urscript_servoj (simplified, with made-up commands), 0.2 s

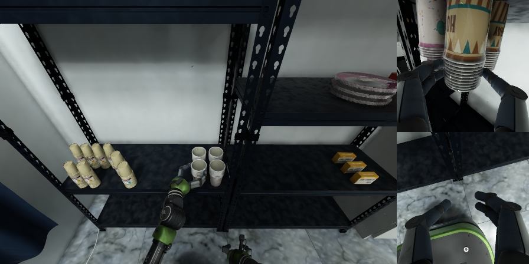R joints -3 -41 126 40 -53 76, 332 -172 432, 52 -12 -84, -18 -98 3, 44, tips 0 -31 145, 12 30 146, -12 31 146. L joints -24 -10 116 -58 -28 -36, 580 5 683, 76 -65 0, 65 76 0, 69, tips 0 44 145, 12 -42 146, -12 -42 146. Torso joints 258. Base. Head 0 38. Camera 117 0 1277, 79 0 -62, 0 -100 0
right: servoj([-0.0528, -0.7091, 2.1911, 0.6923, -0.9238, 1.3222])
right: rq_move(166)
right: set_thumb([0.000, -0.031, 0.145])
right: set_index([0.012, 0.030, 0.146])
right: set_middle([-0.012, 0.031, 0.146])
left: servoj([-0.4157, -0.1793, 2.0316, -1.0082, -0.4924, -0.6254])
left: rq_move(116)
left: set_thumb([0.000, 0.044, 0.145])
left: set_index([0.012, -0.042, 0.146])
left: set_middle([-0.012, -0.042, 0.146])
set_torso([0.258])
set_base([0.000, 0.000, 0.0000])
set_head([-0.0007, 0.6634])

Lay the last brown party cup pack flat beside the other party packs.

right: rq_move(165)
right: set_index([0.012, 0.029, 0.146])
left: servoj([-0.4155, -0.1794, 2.0297, -1.0100, -0.4913, -0.6233])
left: rq_move(108)
left: set_thumb([0.000, 0.047, 0.145])
left: set_index([0.012, -0.045, 0.146])
left: set_middle([-0.012, -0.045, 0.147])
